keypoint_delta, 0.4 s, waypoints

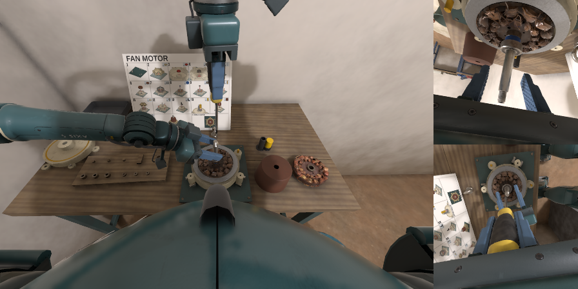R -2 165 290, 0 100 0, 14 0 -99, 29. L -7 360 285, 77 60 21, -27 0 96, 52. Base. Head 0 50. Camera 489, 0 77 64, 100 0 0

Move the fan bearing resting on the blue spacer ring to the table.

R500530500505500471497500527 L499537501498499505501499496 B500500500
